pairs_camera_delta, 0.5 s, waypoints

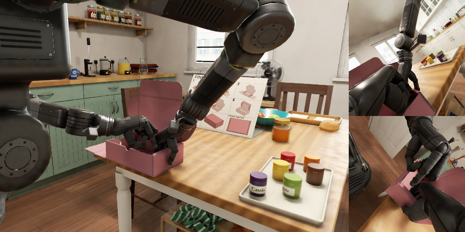R -21 145 810, 9 93 36, -87 -10 48, 3, tips 15 40 123, 20 59 124, 7 57 123, -12 55 121, -27 59 109. L -64 89 768, 60 71 36, -74 67 -8, 0, tips 21 -44 80, 17 -48 124, 6 -44 74, -10 -40 66, -22 -39 59. Base. Camera 353, 1 -97 -22

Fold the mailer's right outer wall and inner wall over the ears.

R: position x=+1 y=+2 z=+0 rotation rx=-0.1 ry=+0.0 rz=+0.0 grip=-3 thumb thumb_x=+0 thumb_y=+23 thumb_z=-10 index index_x=+0 index_y=-15 index_z=-6 middle middle_x=-2 middle_y=-14 middle_z=-9 ring ring_x=+1 ring_y=-2 ring_z=-1 little little_x=+0 little_y=+0 little_z=+0 | L: position x=+9 y=+10 z=+0 thumb thumb_x=+0 thumb_y=+0 thumb_z=+0 index index_x=+0 index_y=+0 index_z=+0 middle middle_x=+0 middle_y=+0 middle_z=+0 ring ring_x=+0 ring_y=+0 ring_z=+0 little little_x=+0 little_y=+0 little_z=+0 | base forward=+0 left=+0 turn_left=+0.0
